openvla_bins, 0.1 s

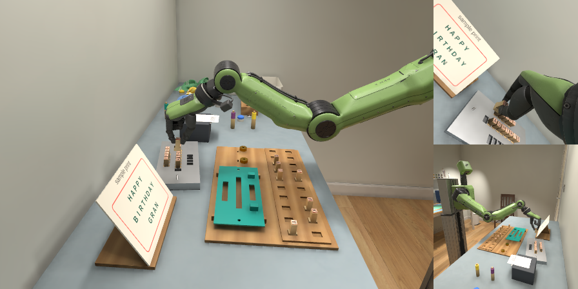R -108 -14 848, -16 79 59, -98 -9 -16, 2, tips 16 34 124, 16 57 126, 6 45 63, -10 43 56. Base. Camera 482, 3 -91 -42

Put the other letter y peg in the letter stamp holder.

128 128 128 128 128 128 2 128 128 128 128 128 128 128 128 128 128 128 128 128 128 128
